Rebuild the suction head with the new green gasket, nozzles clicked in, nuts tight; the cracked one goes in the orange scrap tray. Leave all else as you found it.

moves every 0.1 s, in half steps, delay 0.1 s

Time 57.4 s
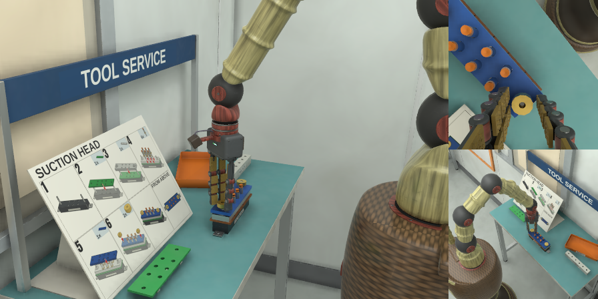C519 R497626515500600500543500410035e555473488

R501498503500530500500
hold
hold
R504496499500498500483
hold
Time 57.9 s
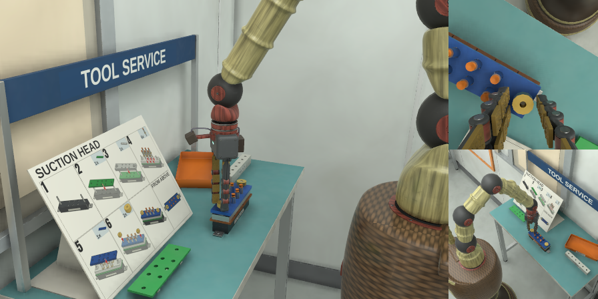C519 R497626515500600500521500402035e555473489

hold
R502498501
hold
hold
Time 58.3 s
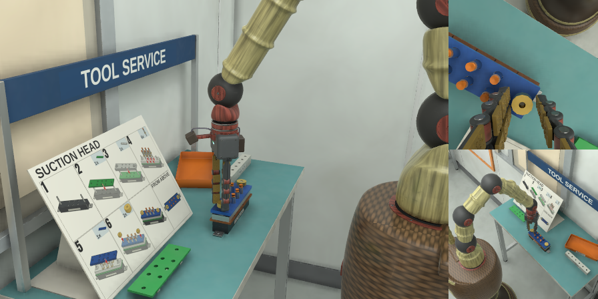C519 R497626514500600500522500402032e555473489

hold
hold
R504498501500500500492
hold
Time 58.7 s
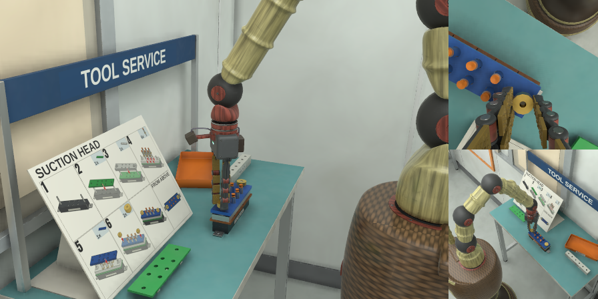C519 R497626515500600500522500402025e555473488

R504498501500492500500
R504496501500452500500
R504496501500406500500
R504496501500382500500
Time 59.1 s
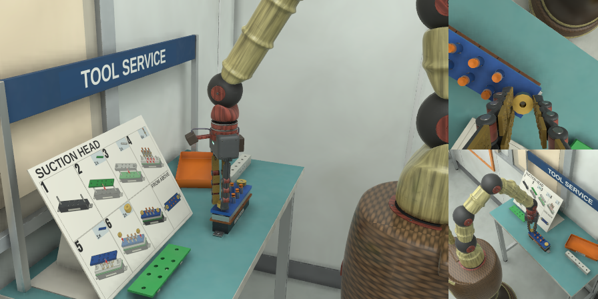C519 R497626515500600500534500406025e555473489

R504496501498376499500
R504496501498376499500
R504496501498376499500
R504496501500376500500
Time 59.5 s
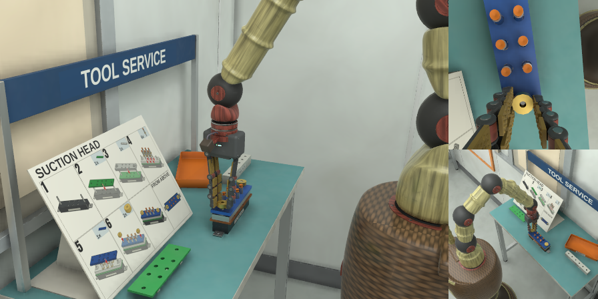C519 R497626515500600500594500465025e555473489

R503496503500376500500
R503496503498378499500
R503496503498378499500
R503496503500376500500
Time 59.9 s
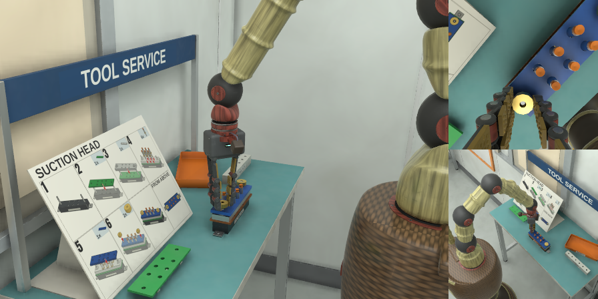C519 R497626515500600500586500550025e555473489

R501496503499376502500
R501496503499376502500
R501496503500376500500
R501496503500376500500
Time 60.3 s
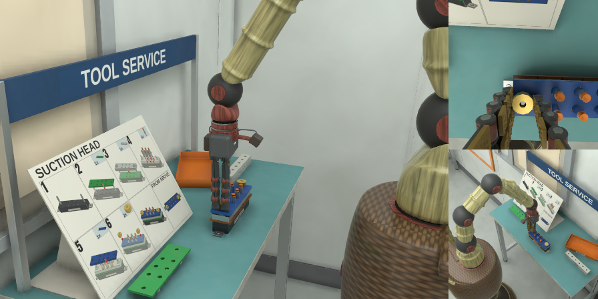C519 R497626515500600500516500599025e555473489

R502496501500376500500
R502496501500376500500
R502496501500376500500
R502496501498376499500
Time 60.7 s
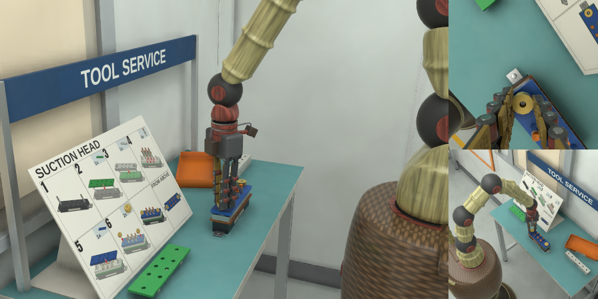C519 R497626515500600500433500575025e555473488

R502496501498376499500
R503496499500378500500
R503494499500378500500
R503494499500376500500
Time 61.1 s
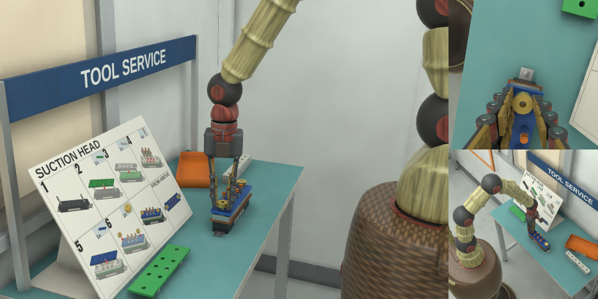C519 R497626515500600500400500496025e555473489

R503494499498384499500
R503494499499426502500
R504496501499470502500
hold
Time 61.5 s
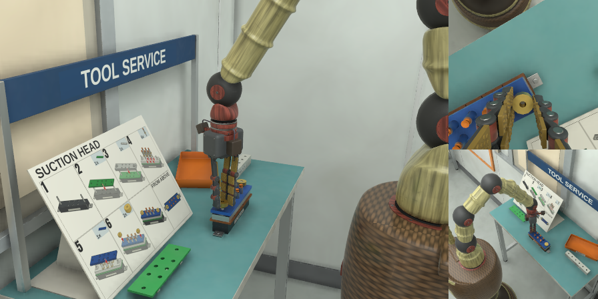C519 R497625515500600500430500429025e555473488

hold
R502478501
R503462497500506500500
R513460481500536500500
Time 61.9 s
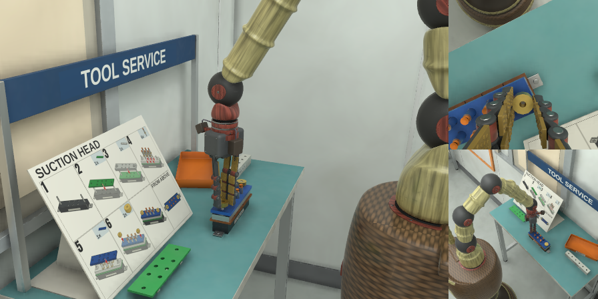C519 R497624515500600500432500427025e556472488

R523476463498570499500
R530500449498598499500
R531518445501612498500
R532534448501618498500
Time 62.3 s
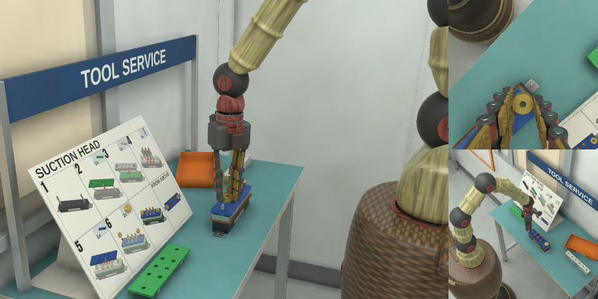C519 R500620508499600500407499462025e561468484

R527542456500618500500
R521556469499618502500
R515562482500616500500
R510560491498602499500
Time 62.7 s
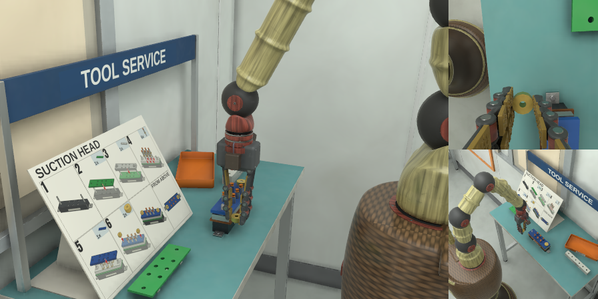C519 R505629499500600501410500544025e558471481

R504552495499580502500
R505538497499550502500
R504524499500524500500
R504510501500508500500
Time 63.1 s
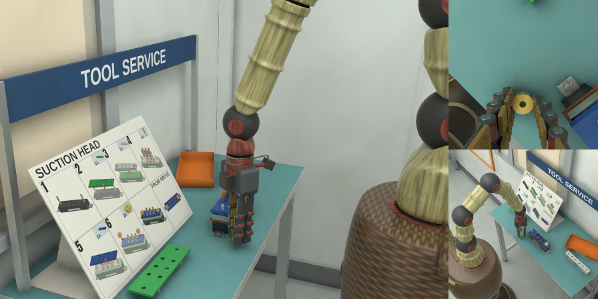C519 R506641497500600500450500586025e551478483

hold
hold
R502496501
hold
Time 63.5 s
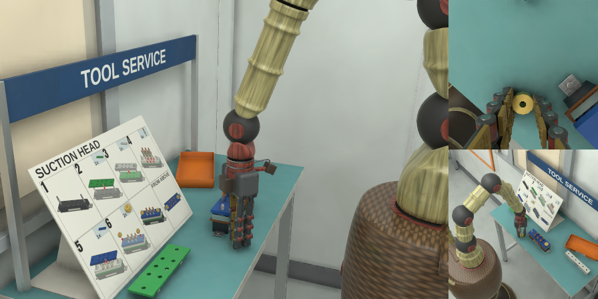C519 R506642497500600500453500588025e550479483

hold
hold
R504498501500500500513
hold
hold
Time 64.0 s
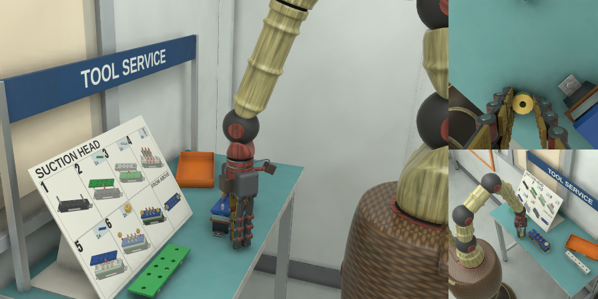C519 R506642497501600500453500588025e549479483

hold
R502496501
hold
hold
R502482501
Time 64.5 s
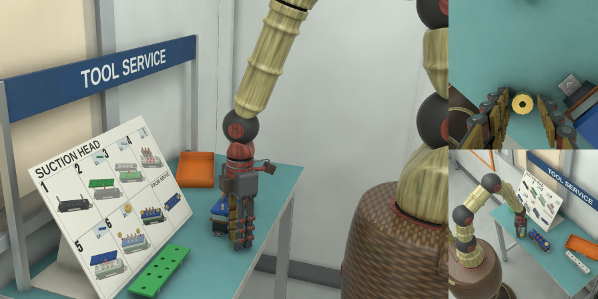C519 R506642497501600500453500588038e549479483

R502460501
R502432501
R502414501499502502500
R502414520500528500500
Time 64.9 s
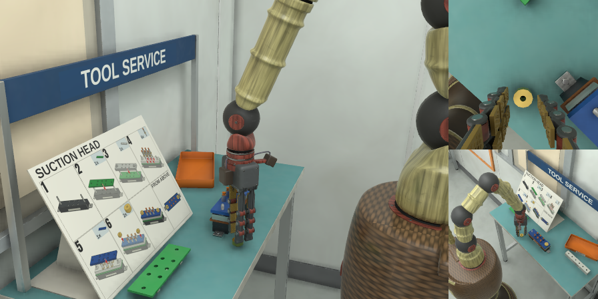C519 R507635497501600500453500588038e554474482

R505428548500566500500
R508452577501596498500
R508470594501612498500
R509484598501620498500
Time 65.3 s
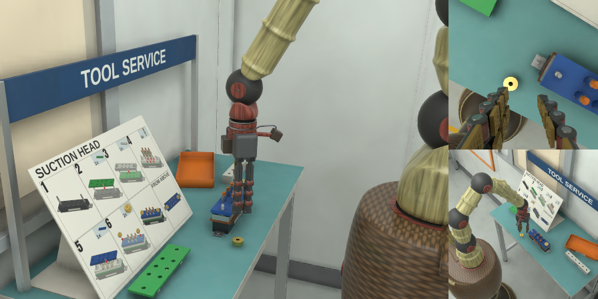C519 R507621506500600500491500600038e564467483

R508488596500622500500
R511490592502622501500
R513494593503622499500
R510498596503620499500
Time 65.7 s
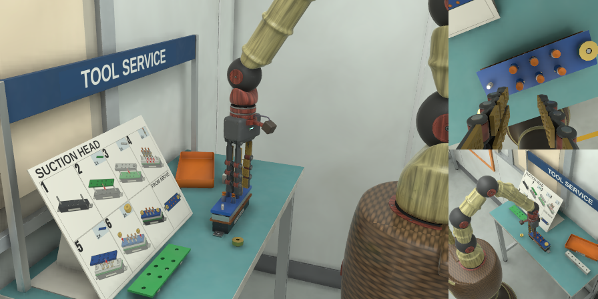C519 R508618525500600499570501572038e565468491

R509502598501620498500
R509512592503612499500
R509526579503598499500
R508538551503564499500
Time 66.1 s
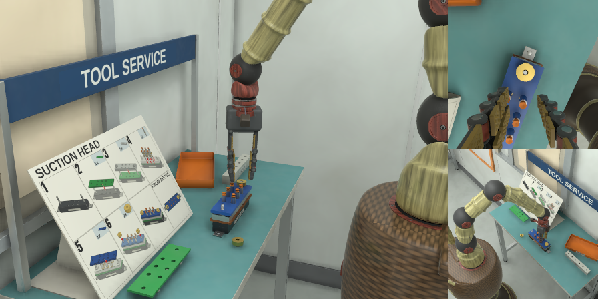C519 R510619545500600499600500495038e564472501

R503538522502528501500
R502526501
R501510496
hold
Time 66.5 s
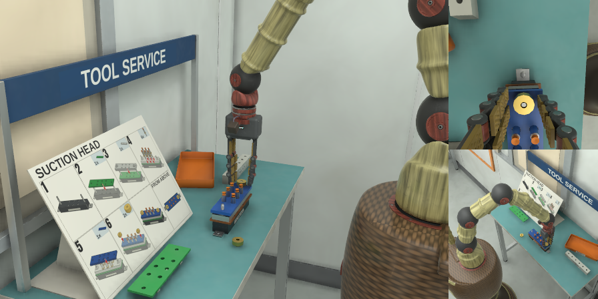C519 R510627552500600499594500466038e560477507

hold
hold
hold
hold
R501498498
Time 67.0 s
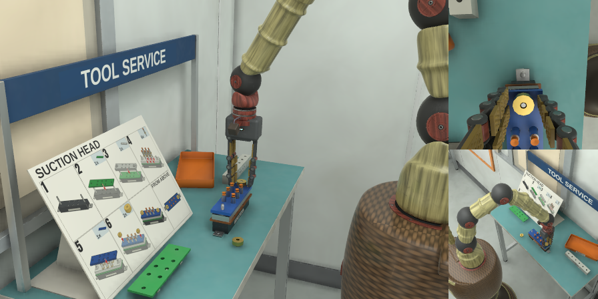C519 R510627552500600500594500467038e560477507

hold
R501496498
R501496498
R501496498500500500480
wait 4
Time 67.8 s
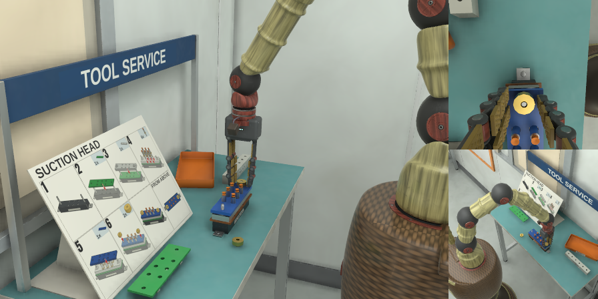C519 R510627552500600500594500467035e560477507

hold
hold
hold
R500496500502500501492
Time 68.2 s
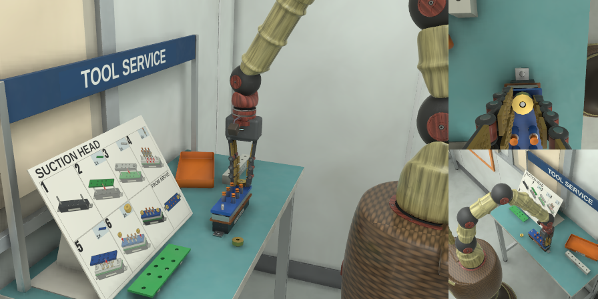C519 R511627551500600500594500467025e560477507

R500496500500468500500
R502496501500424500500
R502496501499396502500
R502496501499388502500
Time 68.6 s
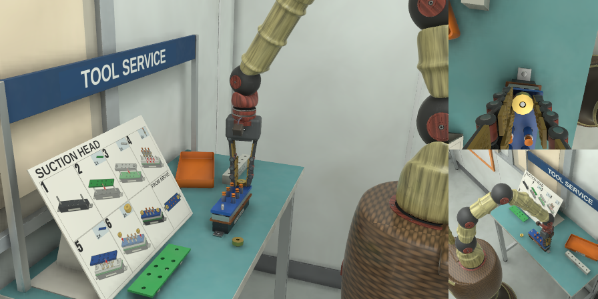C519 R511627551500600500600500490025e560477507

R500496500499388502500
R500496500499388502500
R500496500499388502500
R500496500499388502500
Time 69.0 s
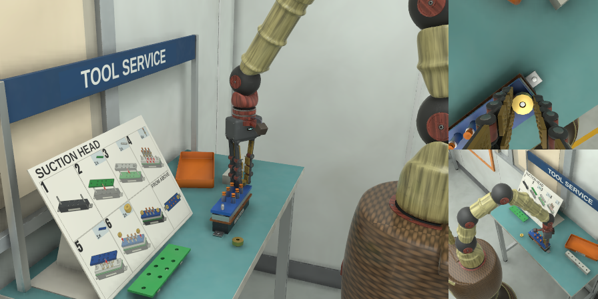C519 R511627552500600499576500565025e560477507

R500496500499388502500
R498496499499388502500
R498496499499388502500
R498496499499388502500
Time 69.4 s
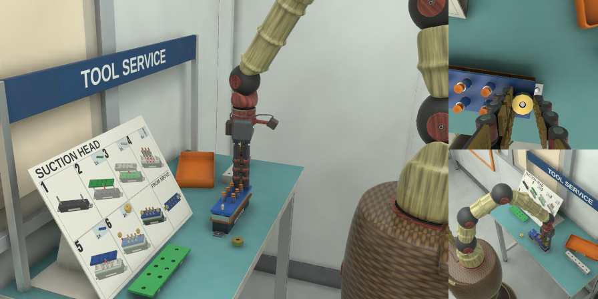C519 R511627552501600500506500600025e560477507

R498496499499388502500
R499496497499388502500
R499496497499388502500
R499496497500388500500
